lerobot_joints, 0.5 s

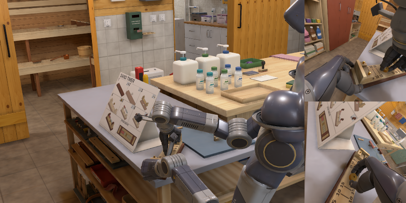R joints 4 54 -37 62 -8 -112 93, 597 -198 848, 0 0 -100, 23 -97 0, 19, tips 16 29 124, 24 63 125, 5 62 126, -10 42 56, -22 41 51. L joints 8 25 -42 84 16 -43 64, 572 -71 827, 16 -75 -64, -98 -20 0, 35, tips 15 -12 124, 15 -79 125, 6 -45 63, -10 -43 56, -22 -42 51. Torso joints 526. Base. Camera -52 979 1494, 49 -82 -31, -86 -50 -5
{"right_j1.pos": 4.3, "right_j2.pos": 53.7, "right_j3.pos": -37.4, "right_j4.pos": 61.6, "right_j5.pos": -8.2, "right_j6.pos": -112.4, "right_j7.pos": 92.9, "right_grip.pos": 20, "right_thumb_x.pos": 15.5, "right_thumb_y.pos": 28.6, "right_thumb_z.pos": 124.4, "right_index_x.pos": 23.8, "right_index_y.pos": 63.3, "right_index_z.pos": 125.5, "right_middle_x.pos": 5.5, "right_middle_y.pos": 62.4, "right_middle_z.pos": 125.6, "right_ring_x.pos": -10.2, "right_ring_y.pos": 42.4, "right_ring_z.pos": 56.1, "right_little_x.pos": -21.8, "right_little_y.pos": 41.4, "right_little_z.pos": 50.8, "left_j1.pos": 7.9, "left_j2.pos": 24.6, "left_j3.pos": -41.5, "left_j4.pos": 83.7, "left_j5.pos": 15.5, "left_j6.pos": -42.9, "left_j7.pos": 64.1, "left_grip.pos": 36, "left_thumb_x.pos": 15.1, "left_thumb_y.pos": -12.3, "left_thumb_z.pos": 124.5, "left_index_x.pos": 14.9, "left_index_y.pos": -79.3, "left_index_z.pos": 125.3, "left_middle_x.pos": 6.0, "left_middle_y.pos": -45.3, "left_middle_z.pos": 62.5, "left_ring_x.pos": -10.3, "left_ring_y.pos": -43.1, "left_ring_z.pos": 55.7, "left_little_x.pos": -22.2, "left_little_y.pos": -42.1, "left_little_z.pos": 50.6, "t1.pos": 526.2, "forward.pos": 0.0, "left.pos": 0.0, "turn_left.pos": 0.0}

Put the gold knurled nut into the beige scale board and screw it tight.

{"right_j1.pos": 23.5, "right_j2.pos": 43.9, "right_j3.pos": -47.0, "right_j4.pos": 84.4, "right_j5.pos": 4.3, "right_j6.pos": -89.8, "right_j7.pos": 48.1, "right_grip.pos": 29, "right_thumb_x.pos": 14.8, "right_thumb_y.pos": 24.9, "right_thumb_z.pos": 124.4, "right_index_x.pos": 23.9, "right_index_y.pos": 68.1, "right_index_z.pos": 125.5, "right_middle_x.pos": 5.5, "right_middle_y.pos": 68.1, "right_middle_z.pos": 125.6, "right_ring_x.pos": -10.2, "right_ring_y.pos": 40.9, "right_ring_z.pos": 57.1, "right_little_x.pos": -21.4, "right_little_y.pos": 41.4, "right_little_z.pos": 50.7, "left_j1.pos": 7.9, "left_j2.pos": 24.6, "left_j3.pos": -41.5, "left_j4.pos": 83.5, "left_j5.pos": 15.6, "left_j6.pos": -42.7, "left_j7.pos": 64.0, "left_grip.pos": 21, "left_thumb_x.pos": 14.5, "left_thumb_y.pos": -33.3, "left_thumb_z.pos": 121.5, "left_index_x.pos": 17.3, "left_index_y.pos": -58.9, "left_index_z.pos": 122.2, "left_middle_x.pos": 6.0, "left_middle_y.pos": -44.9, "left_middle_z.pos": 62.7, "left_ring_x.pos": -10.7, "left_ring_y.pos": -42.6, "left_ring_z.pos": 55.5, "left_little_x.pos": -21.7, "left_little_y.pos": -41.7, "left_little_z.pos": 50.9, "t1.pos": 526.5, "forward.pos": 0.0, "left.pos": 0.0, "turn_left.pos": 0.0}
